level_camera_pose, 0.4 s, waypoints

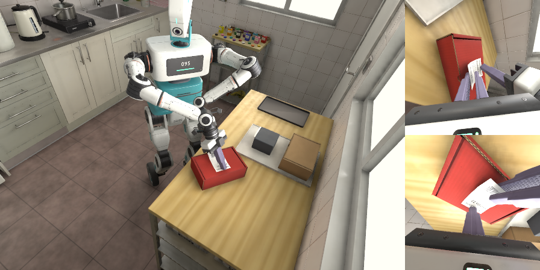R 169 839 677, 40 86 -31, 60 1 80, 0. L 133 833 760, 33 57 -75, 23 -82 -52, 14. Base. Camera 932, 6 69 72, 100 -8 0
R542710419540586469560501580000 L533708440533557425523418448014 B500500500

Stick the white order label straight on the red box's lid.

R542711419540587470560500580000 L533707441533557425524418448014
